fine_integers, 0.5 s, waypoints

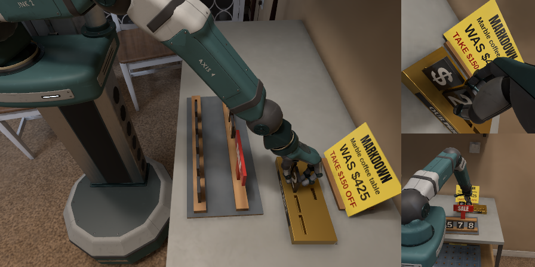R 250 681 63, 24 0 -97, -4 100 -1, 22, tips 16 28 125, 22 65 125, 4 65 126. Base. Camera 587 452 663, -64 -3 -77, 0 100 -4
24993,68135,6299,-562,29008,-132,2212,1576,2831,12450,2165,6538,12508,440,6547,12557,0,0,0

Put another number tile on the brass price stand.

25003,68164,7082,-535,28985,-139,2514,1479,2688,12443,2166,6674,12502,441,6629,12552,12,0,0
